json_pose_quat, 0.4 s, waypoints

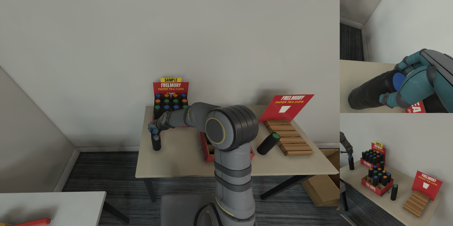R 476 232 913, 0 0 -100, 71 71 0, 36, tips 13 14 104, 18 61 105, 3 63 105. Base. Camera 21 158 1541, 70 -2 -71, -2 -100 0
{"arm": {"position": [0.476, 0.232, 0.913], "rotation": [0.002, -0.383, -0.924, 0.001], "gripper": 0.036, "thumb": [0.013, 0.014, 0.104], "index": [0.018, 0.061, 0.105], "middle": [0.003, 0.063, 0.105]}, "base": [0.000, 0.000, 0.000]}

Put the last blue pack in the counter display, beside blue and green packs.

{"arm": {"position": [0.467, 0.182, 0.983], "gripper": 0.021, "thumb": [0.014, 0.033, 0.101], "index": [0.017, 0.048, 0.102], "middle": [0.004, 0.055, 0.103]}}
